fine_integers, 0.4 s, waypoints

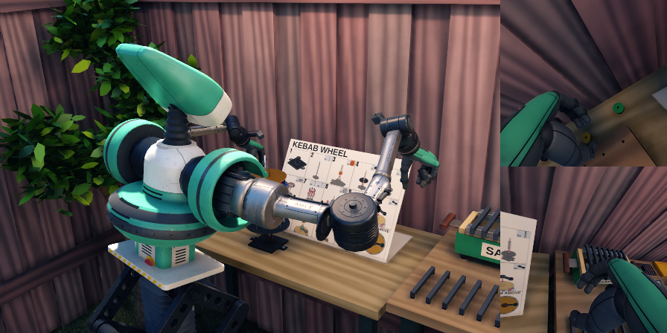R 540 -392 301, 5 16 -99, 94 -34 -1, 34, tips 15 22 124, 24 71 126, 6 71 126, -10 40 66, -22 39 59. L 604 312 140, -2 -5 -100, -97 -22 3, 28, tips 15 -26 124, 24 -69 125, 6 -69 125, -10 -41 66, -21 -39 59. Base. Camera -680 -1113 888, 62 70 -36, 74 -67 -5
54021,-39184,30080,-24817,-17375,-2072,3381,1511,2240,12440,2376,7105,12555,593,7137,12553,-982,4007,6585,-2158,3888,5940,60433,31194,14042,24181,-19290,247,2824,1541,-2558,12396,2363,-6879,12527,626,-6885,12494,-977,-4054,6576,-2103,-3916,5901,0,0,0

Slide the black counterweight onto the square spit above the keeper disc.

54039,-39217,30066,-24815,-17372,-2070,3359,1526,2316,12442,2373,7111,12553,590,7144,12549,-985,4026,6585,-2093,3964,5857,62642,44784,7999,27358,-15074,150,3068,1532,-2413,12427,2363,-6979,12527,626,-6985,12494,-979,-3954,6619,-2045,-3915,5972,-4,3,-2
